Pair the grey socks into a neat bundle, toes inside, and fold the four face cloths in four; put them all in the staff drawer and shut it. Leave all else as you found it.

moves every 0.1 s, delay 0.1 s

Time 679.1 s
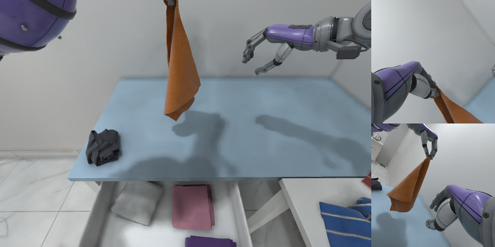C546 R549551356463588529432453556030t515524624i521569625m504570625r488570622e617540267 L494515362521579558474561426000t516462626i521447626m508450626r488453621e417531291 E500546

hold
hold
hold
hold
hold
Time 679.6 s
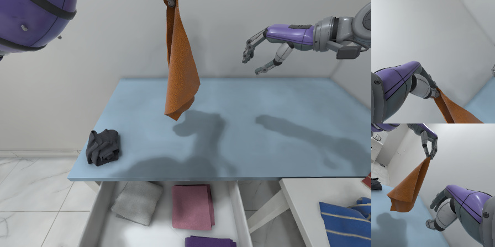C546 R549551356463588529432453556030t515524624i521569625m504570625r488570622e617540267 L494515362521579558474561426000t516462626i521447626m508450626r488453621e417531291 E500546

hold
hold
hold
hold
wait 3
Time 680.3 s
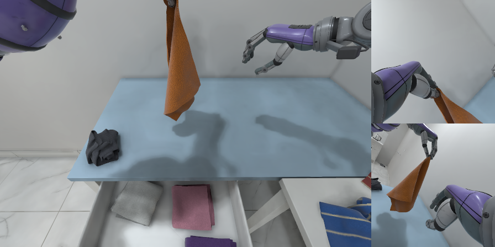C546 R549551356463588529432453556030t515524624i521569625m504570625r488570622e617540267 L494515362521579558474561426000t516462626i521447626m508450626r488453621e417531291 E500546

hold
hold
hold
hold
hold
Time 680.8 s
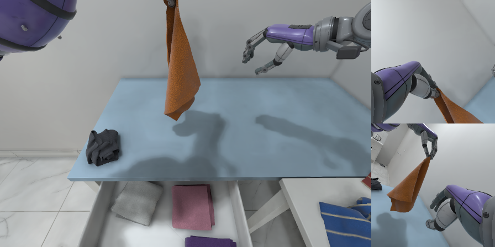C546 R549551356463588529432453556030t515524624i521569625m504570625r488570622e617540267 L494515362521579558474561426000t516462626i521447626m508450626r488453621e417531291 E500546

hold
hold
hold
hold
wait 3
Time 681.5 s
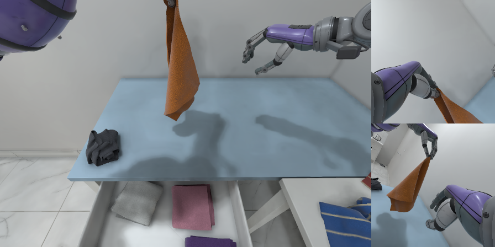C546 R549551356463588529432453556030t515524624i521569625m504570625r488570622e617540267 L494515362521579558474561426000t516462626i521447626m508450626r488453621e417531291 E500546

hold
hold
hold
R500501499499501501500 L500500500500501500500
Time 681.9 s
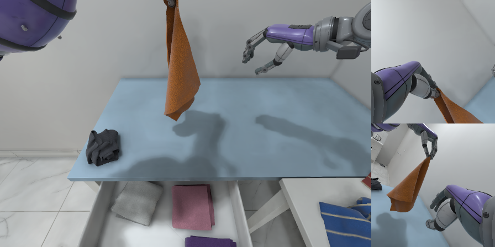C546 R549551356463588529432453556030t515524624i521569625m504570625r488570622e617540267 L494515362521579558474561426000t516462626i521447626m508450626r488453621e417531291 E500546

R500501499498502502500 L499500500500502500500
R500502498497502504500 L499500499500504500500
R500502497496503505500 L499500499500506500500e491499495
R501503496495504506500 L498500499500507500500
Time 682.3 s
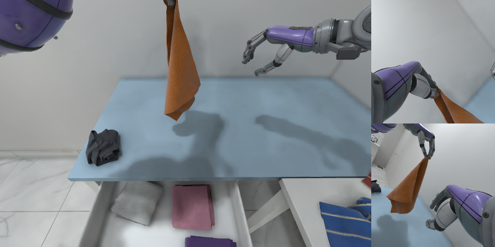C546 R549552355460587527436452560030t515524624i521569625m504570625r488570622e617540266 L494515361524579557470561427000t516462626i521447626m508450626r488453621e415531290 E500546

R501503496494505506500 L498500499500508500500
R500503496494505507500 L499500499500509500500
R499504496494504507500 L499500499500509500500
R500504496495504507500 L499500499500508500500
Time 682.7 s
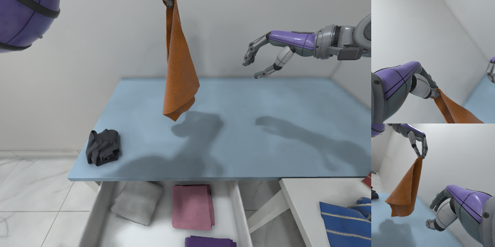C546 R549553354453585522445452569030t515524624i521569625m504570625r488570622e619541263 L494515361531579553461561432000t516462626i521447626m508450626r488453621e413532288 E500546

R500504495494505507500 L498500499500508500500
R499503495494505507500 L499500498500509500500
R499504496494504507500 L499500498500509500500
R499504496495504507500 L498500499500508500500
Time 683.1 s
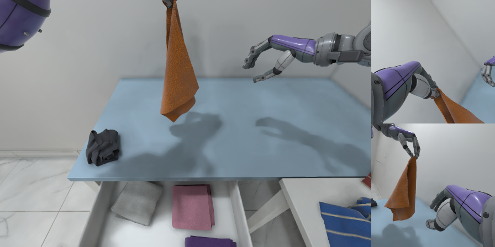C546 R549555351445582518455453576030t515524624i521569625m504570625r488570622e620541261 L493515360537579549452561437000t517462626i521447626m508450626r488453621e411533287 E500546

R500504496495505507500 L498500499500508500500
R500504495494505507500 L499500499500508500500
R499505495494504507500 L499500499500508500500
R499505496494504507500 L499500499500508500500
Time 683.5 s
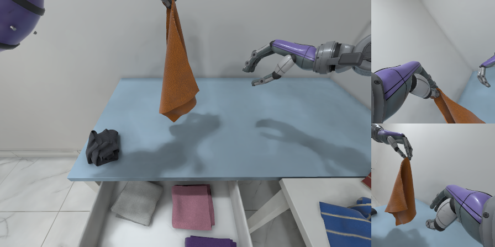C546 R548556349438577516466456583030t515524624i521569625m504570625r488570622e622542258 L493515359542579544445561443000t517462626i521447626m508450626r488453621e410534287 E500546

R499504496494505507500 L499500499500509500500
R499504495495505507500 L499500498500509500500
R499505495495504507500 L499500498500508500500
R499505495494504507500 L499500499500508500500
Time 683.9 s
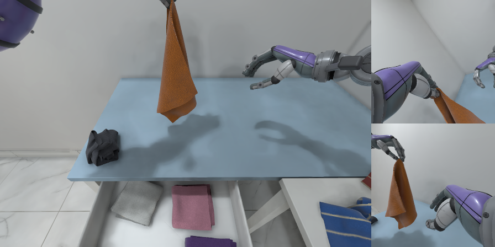C546 R547558347431571514476460588030t515524624i521569625m504570625r488570622e623542255 L493515358548579539438561451000t517462626i521447626m508450626r488453621e410535287 E500546

R499504496494505507500 L499500499500509500500e502501501
R499504496494505506500 L499500498500508500500
R498505495494504507500 L499500498500508500500
R498505495494504507500 L499501499499508500500
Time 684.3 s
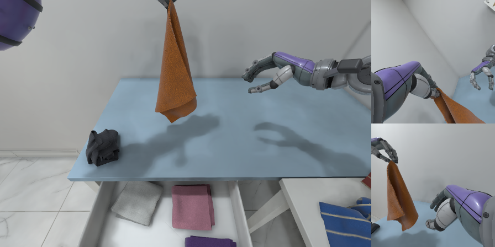C546 R547560345425565512486467593030t515524624i521569625m504570625r488570622e624542253 L492515358552579533433562459000t517462626i521447626m508450626r488453621e412536288 E500546

R499505495494504507500 L499500498499508500500
R499505495495505507500 L498500498500509500500
R498505495495505507500 L499500497500509500500
R497505495494504507500 L499501498500508500500
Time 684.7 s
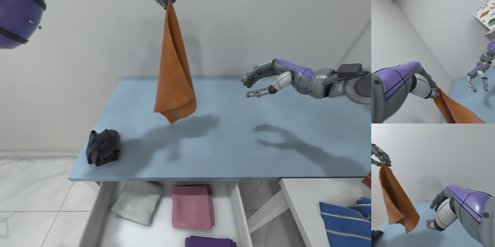C546 R546562343420558513496473596030t515524624i521569625m504570625r488570622e625541250 L492515356556579525428561468000t517462626i521447626m508450626r488453621e414536289 E500546

R498505495494504507500 L499501498500508500500
R497505495494505507500 L499501498500508500500
R497505495494505506500 L499501498500508500500
R496505495494504507500e502495497 L499502498500509500500
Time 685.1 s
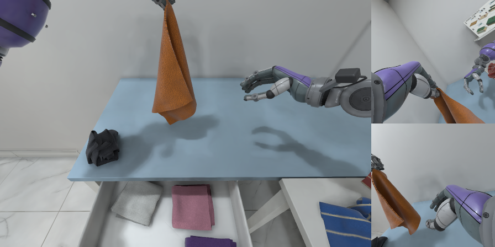C546 R544564341415551513505483598030t515524624i521569625m504570625r488570622e626541249 L492516355559579518425562477000t517462626i521447626m508450626r488453621e417537291 E500546

R497506495494504507500 L499502498500509500500
R497505495495505507500 L499501498500508500500
R496506495495505507500 L500501498500508501500
R495506495494504507500 L500501499500508501500
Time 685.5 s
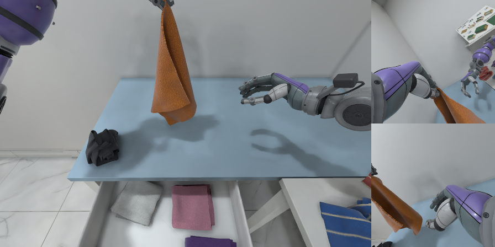C546 R543566339411543515513492599030t515524624i521569625m504570625r488570622e626540248 L491516354560579511422561487000t517462626i521447626m508450626r488453621e421536293 E500546

R495506495494504507500 L500502499500509500500
R495507495494505507500 L499502500499508500500
R494507495494505506500 L499503500499508500500
R494507495496503505500 L500504500500506500500
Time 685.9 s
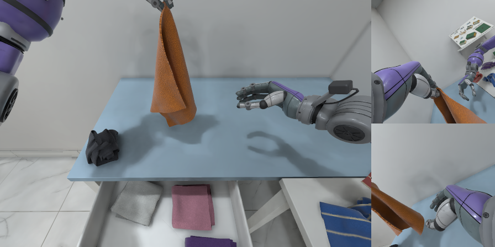C546 R540568337408536518520502598030t515524624i521569625m504570625r488570622e626544246 L491517353561579503421561496000t518462626i521447626m508450626r488453621e426534295 E500546

R492507496497502503500 L501507500
R491508496 L500511500500501500500
R489508496 L499516500e495508498
R488507496 L500518500
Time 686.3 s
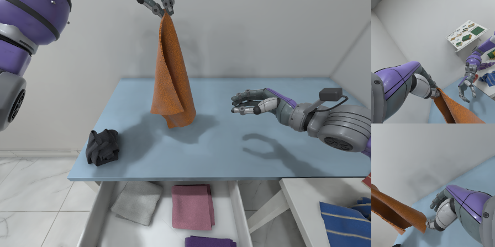C546 R536572335408534519522505597030t515524624i521569625m504570625r488570622e625548247 L491522353562579501421562499000t518462626i521447626m508450626r488453621e426536295 E500546

R489507497 L500517500
R491506498 L500513500
R494503498 L500509500
R497501499
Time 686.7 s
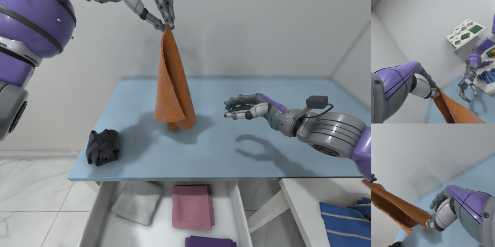C546 R533574334408534519522505597030t515524624i521569625m504570625r488570622e624552247 L491528353562579501421562499000t518462626i521447626m508450626r488453621e425540294 E500546

hold
hold
hold
hold
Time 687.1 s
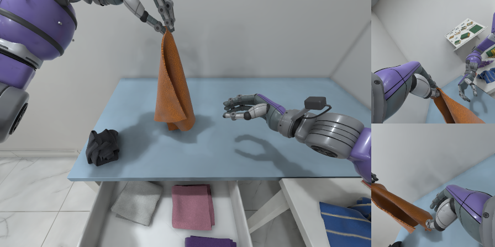C546 R532574334408534519522505597030t515524624i521569625m504570625r488570622e623553248 L491528353562579501421562499000t518462626i521447626m508450626r488453621e425540294 E500546

hold
hold
hold
hold
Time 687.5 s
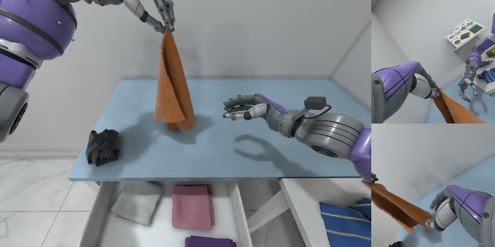C546 R532574334408534519522505597030t515524624i521569625m504570625r488570622e624553248 L491528353562579501421562499000t518462626i521447626m508450626r488453621e425540294 E500546

hold
hold
hold
hold
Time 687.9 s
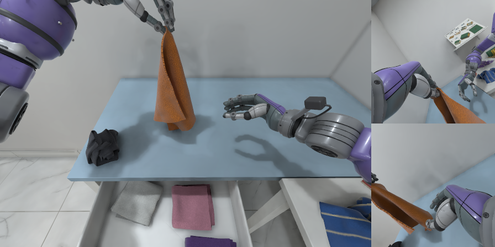C546 R532574334408534519522505597030t515524624i521569625m504570625r488570622e624553248 L491528353562579501421562499000t518462626i521447626m508450626r488453621e425540294 E500546

hold
hold
hold
hold
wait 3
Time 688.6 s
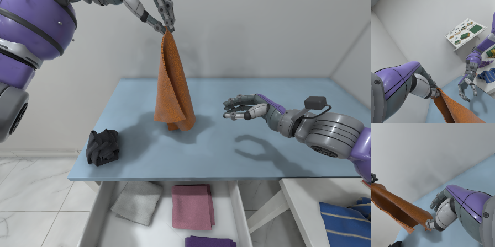C546 R532574334408534519522505597030t515524624i521569625m504570625r488570622e624553248 L491528353562579501421562499000t518462626i521447626m508451626r488453621e425540294 E500546

hold
hold
hold
hold
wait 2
